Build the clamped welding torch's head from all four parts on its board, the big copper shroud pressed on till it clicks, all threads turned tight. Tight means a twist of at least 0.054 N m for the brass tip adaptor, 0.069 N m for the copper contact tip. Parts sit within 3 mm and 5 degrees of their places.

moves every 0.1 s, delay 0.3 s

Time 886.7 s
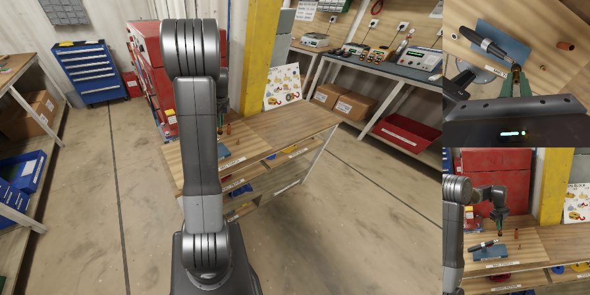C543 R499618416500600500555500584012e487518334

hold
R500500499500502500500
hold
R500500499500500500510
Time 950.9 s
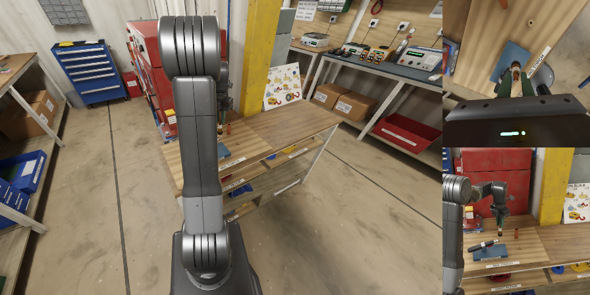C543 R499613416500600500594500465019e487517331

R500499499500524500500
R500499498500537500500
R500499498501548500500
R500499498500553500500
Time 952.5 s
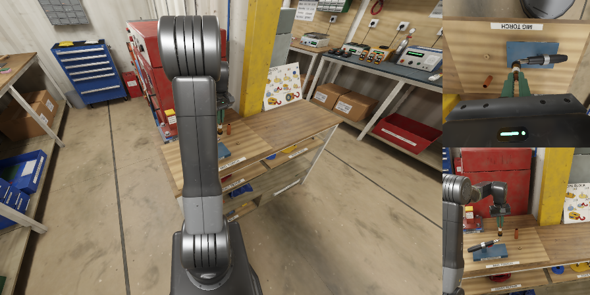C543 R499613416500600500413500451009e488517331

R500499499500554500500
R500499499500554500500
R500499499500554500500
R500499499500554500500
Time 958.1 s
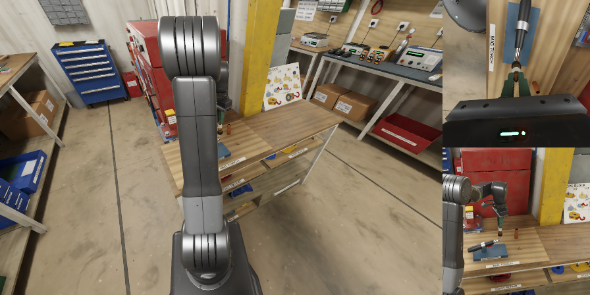C543 R499612416500600500431500572009e487517332

R500499499500554499500
R500499499500554499500
R500499499500553500500
R500499499500553500500
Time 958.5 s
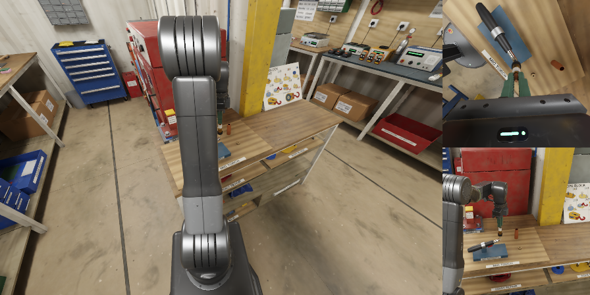C543 R499612416500600500513500599009e488517331

R500499499500554500500
R500499499501551500510
R500499499501532500509
R500499498500512500500
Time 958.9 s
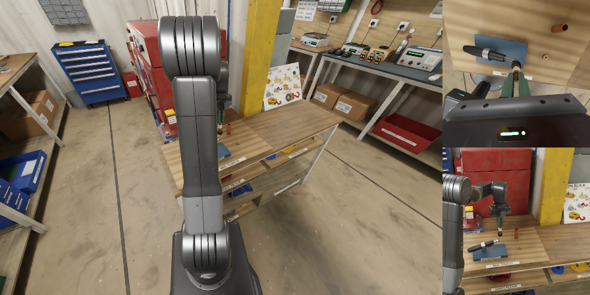C543 R499612416500600500579500561009e487517332

hold
hold
hold
hold
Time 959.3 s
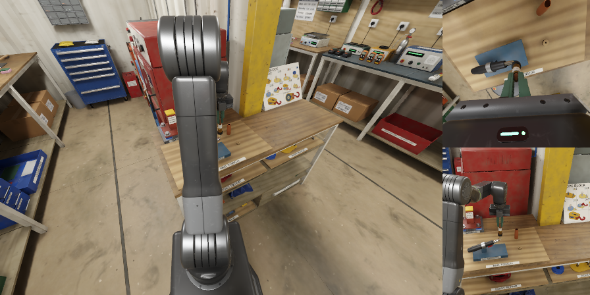C543 R499612416500600500596500526008e487517331

hold
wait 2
R500488499500500500528
R501476501500496500500
R504468509500477500500
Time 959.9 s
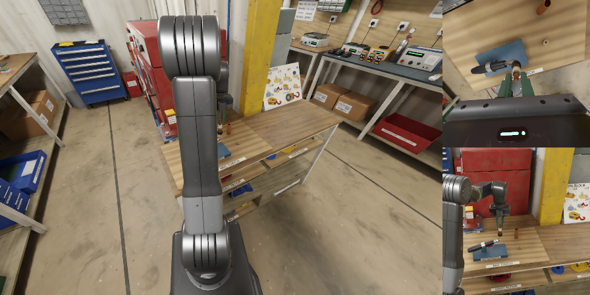C543 R499612416500600500596500527018e487517331

R507469520500457500500
R510488530500447500500
R512511537500445500500
R513526538500445500500
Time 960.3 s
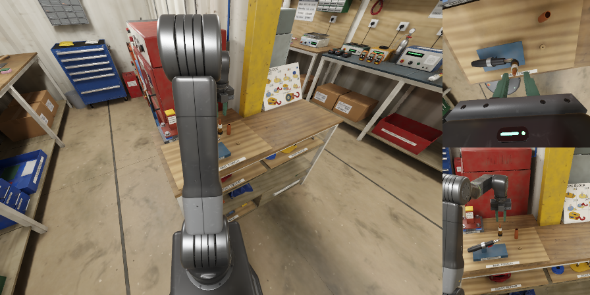C543 R500602419500600500588500548041e488517331

R513532535500444500500
R511534531501444500500
R510535529501445500500
R510537527500445500500
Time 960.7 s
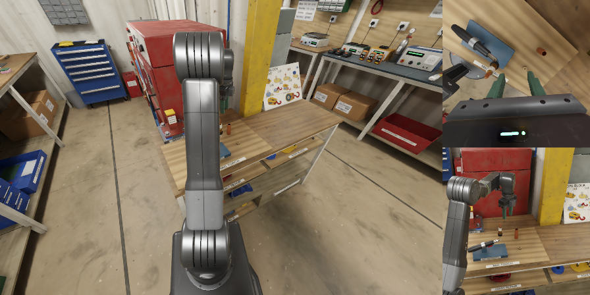C543 R504606432500600500536500593046e489524344

R510538527500444500500
R509538526501444500500
R507536523501445500500
R505529517500445500500
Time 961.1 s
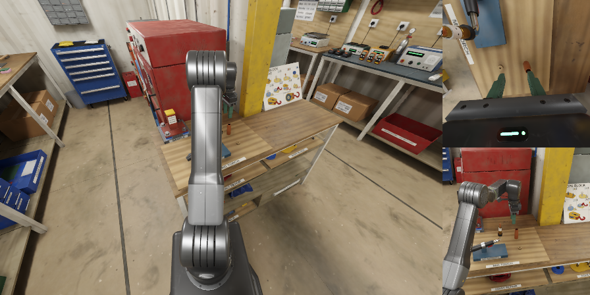C543 R510623447500600499447501585046e491535359

R504520510500448500500
R502511504501467500500
R500505501501488500500
R499501499
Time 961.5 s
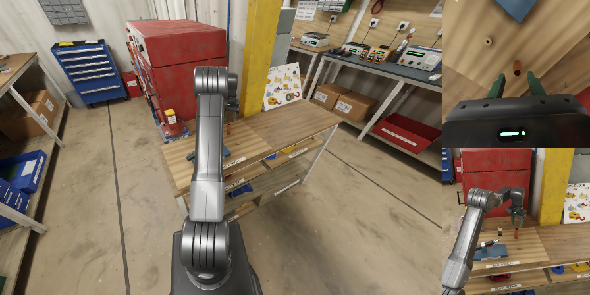C543 R512637455500600499404500529046e493548370

hold
hold
hold
R500499499
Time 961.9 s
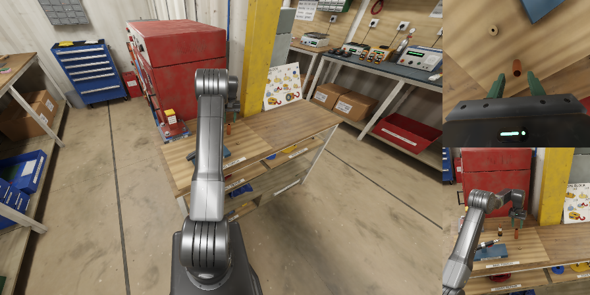C543 R513640457500600500400500500046e493550372

R499506500
R499520501
R498528500
R499528500
R499523499
R500518499
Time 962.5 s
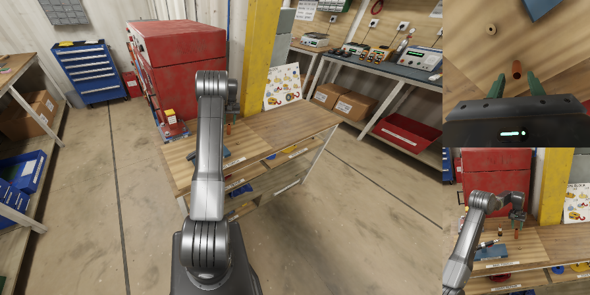C543 R513646458500600500400500500046e493552373

R500511499
hold
hold
R499499499500500500460
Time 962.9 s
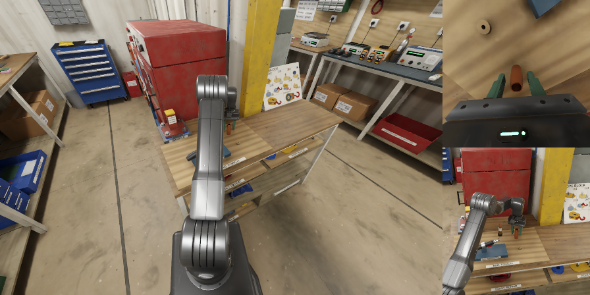C543 R513655458500600500400500500046e493556376

R499499499500500500460
R499499499500500500460
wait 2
R500499499500500500471
hold
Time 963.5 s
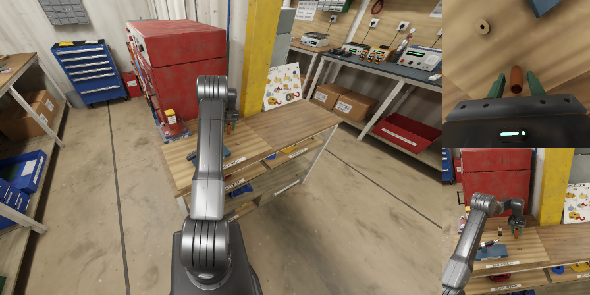C543 R513656458500600500400500500046e493556376

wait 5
R500493499
R499484498
R498472494
R496463489
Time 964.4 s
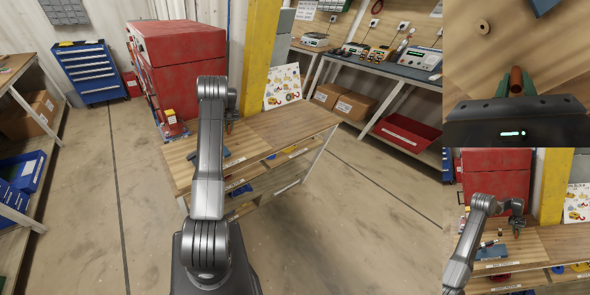C543 R513656458500600500400500500025e493556376

R494457483
R493454480
R493453478
R492454477
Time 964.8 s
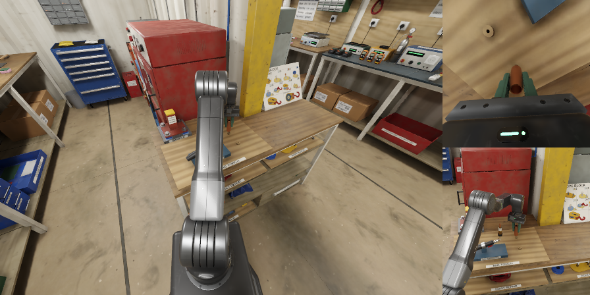C543 R512648456500600500400500500025e493550372

R491455475
R491456474
R491456473
R491458472
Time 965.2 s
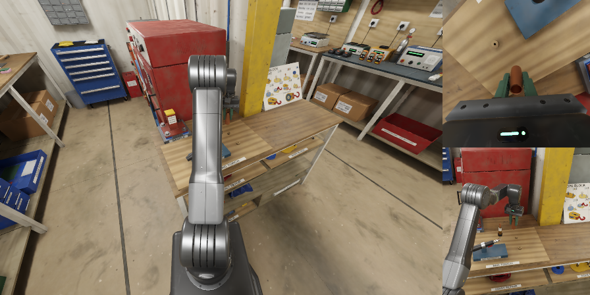C543 R509626447500600500400500500025e491537361

R490460470
R489462467
R488467464
R489476463
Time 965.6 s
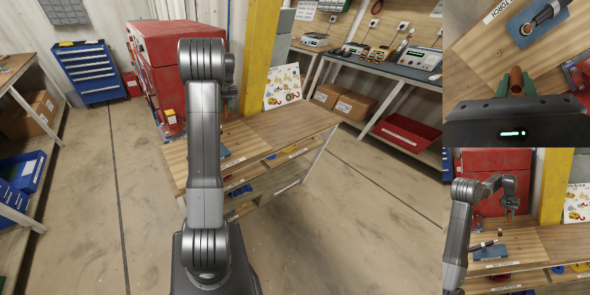C543 R505608436500600500400500500025e490526347

R491491470
R493504479
R496508490
R499504496
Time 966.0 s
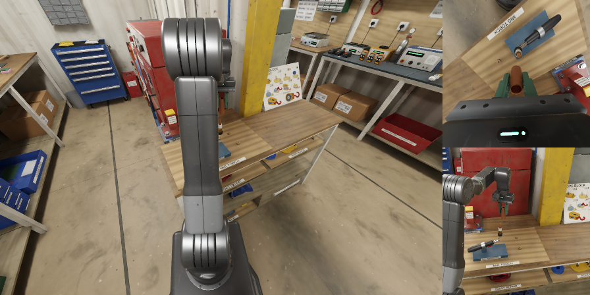C543 R501595421500600500400500500025e488517331

R500501499
hold
hold
hold
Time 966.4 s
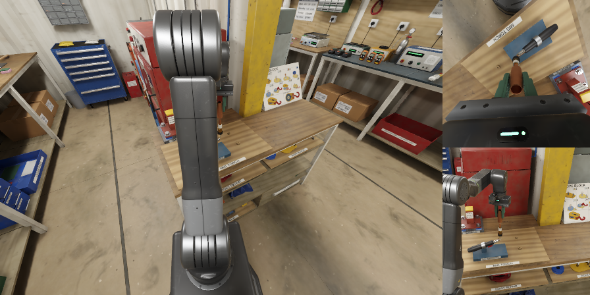C543 R499597416500600500400500500025e488515327

R499509499500500496500
R498519499500500493500
R496522499499500492500
R497518499500500492500
R498512499
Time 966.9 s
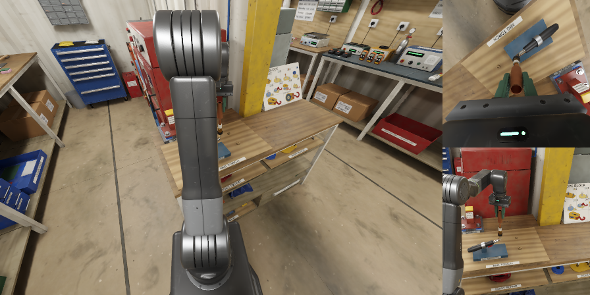C543 R499597416500600500400500500025e487515327

R500506498
R501502498500500500500
R502500499
R502500499
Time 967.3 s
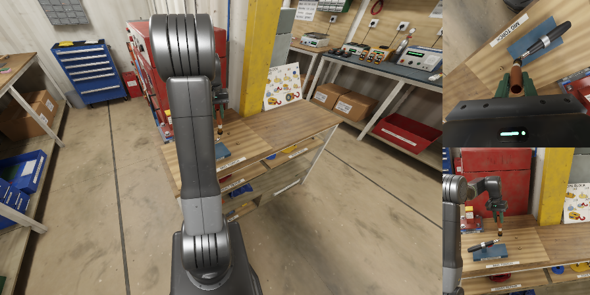C543 R497607416512599499401512500025e485516330

R502500499500501500500
R501500499501507500500
R501500499502514500500
R501501499502517501500
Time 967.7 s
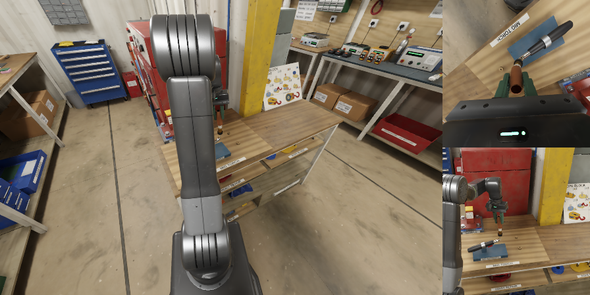C543 R498607416512599499401512500025e485517330

R501501499502517503500
R501502499501514505500
R501502499501511507500
R501501498501506505500
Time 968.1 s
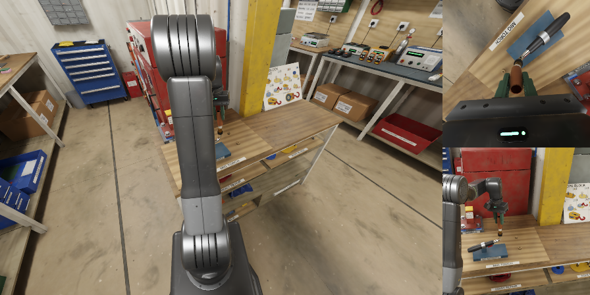C543 R498608416511599499402511517025e485517331

hold
R499499499500500500500
hold
R500500499500502500500
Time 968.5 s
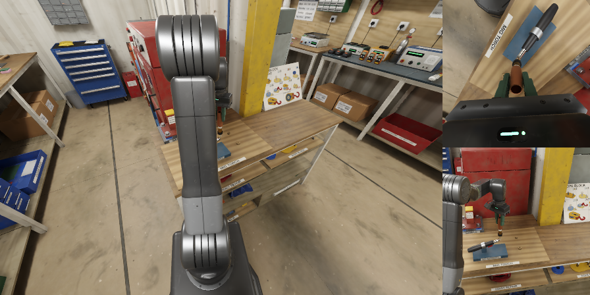C543 R499609416503600499406503533025e487517331

R500503498500508502500
R501506498500515503500
R501506499500518502500
R500504499501518500500
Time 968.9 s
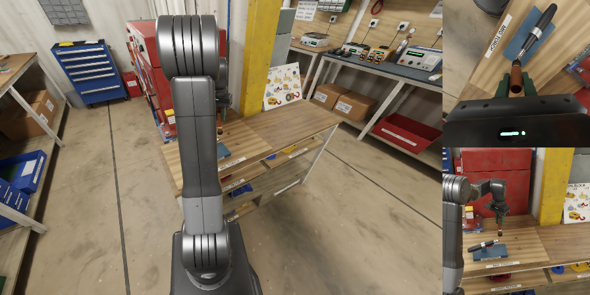C543 R499609416503600499406503534025e487517331

R500502499501519500500
R500501499500519500500
R500501499500519500500
R500500499500518500500
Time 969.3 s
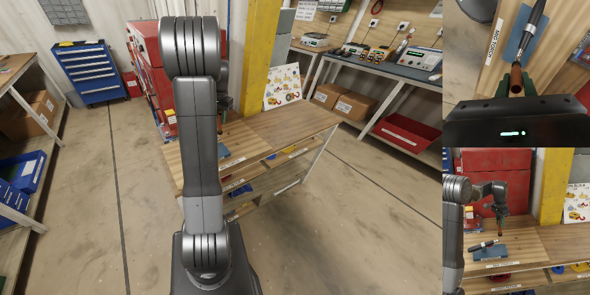C543 R499612416500600499417500556025e487517332

R500501498500518500500
R500502498500517500500
R500502499500511500500
hold
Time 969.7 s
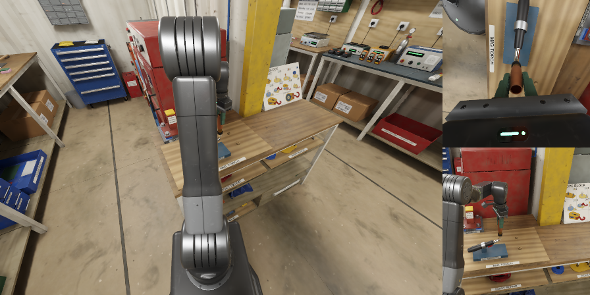C543 R499613416500600499433500575025e488517332

hold
hold
R499504499
R499509499
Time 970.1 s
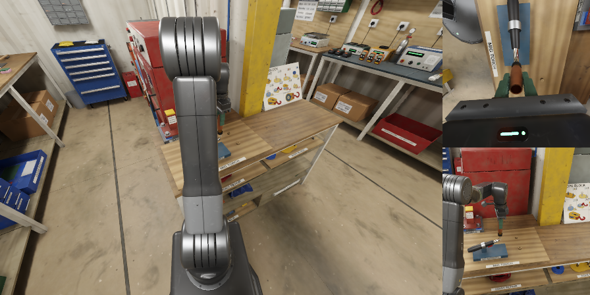C543 R499614416499600499449500586025e488518332

R500510499
R500508499
R500507498
R500507498
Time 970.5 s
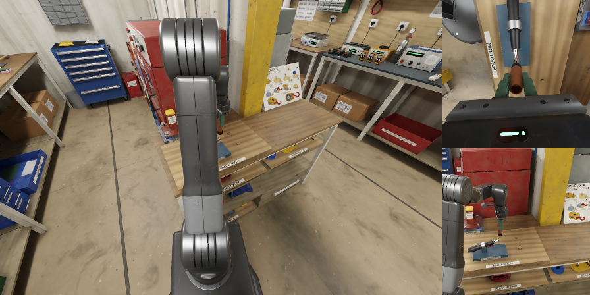C543 R499616416499600499449500586025e487518333

R500510499
R500513499
R500515499
R500515499
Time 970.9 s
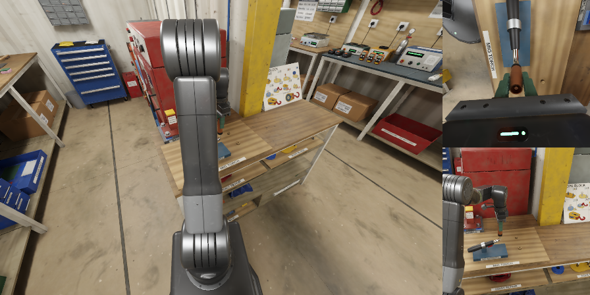C543 R499618416499600500449500586025e487518334

hold
R500513499
hold
hold
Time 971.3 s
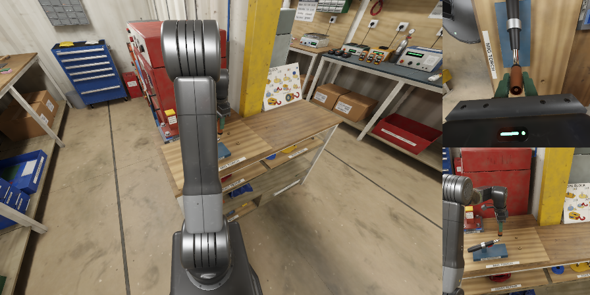C543 R499619417500600500450500586026e487519336

R500506499
R500503499
R500500499
R500497499
hold
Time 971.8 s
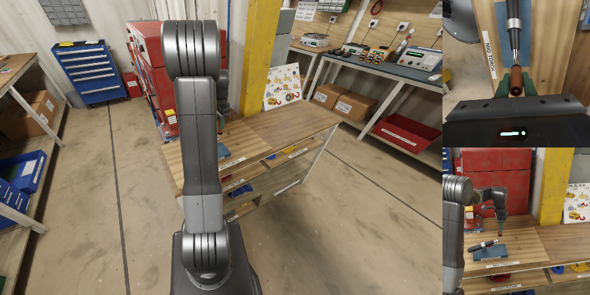C543 R499620416500600500449500586025e487519335

R500496499
hold
hold
R500497499500500500521
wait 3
